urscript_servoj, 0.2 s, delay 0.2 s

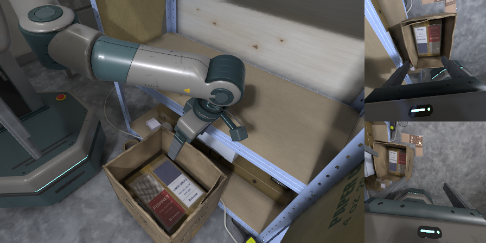R joints 103 20 -88 82 101 -97 63, 657 -71 719, 0 0 -100, 0 -100 0, 128. L joints 83 -17 87 48 87 101 149, 716 288 512, -31 0 -95, 0 -100 0, 108. Torso joints 325. Camera 946 17 979, -46 50 -73, 74 68 0
servoj([1.7901, 0.3460, -1.5415, 1.4371, 1.7587, -1.6991, 1.1063]) # right
rq_move(0) # right
servoj([1.4421, -0.2961, 1.5141, 0.8296, 1.5173, 1.7658, 2.5988]) # left
rq_move(40) # left
set_torso([0.325])

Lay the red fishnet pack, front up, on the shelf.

servoj([1.7965, 0.3455, -1.5411, 1.4378, 1.7643, -1.7018, 1.1082]) # right
servoj([1.4413, -0.2970, 1.5190, 0.8326, 1.5138, 1.7611, 2.5969]) # left
set_torso([0.327])
